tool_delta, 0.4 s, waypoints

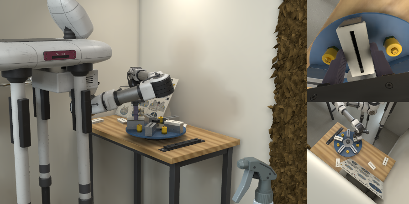R -85 492 2046, 1 100 -9, -7 9 99, 40. Base. Camera 595, 0 20 98, 100 -1 0

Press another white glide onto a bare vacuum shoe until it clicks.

R501494503498500500460 B500500500
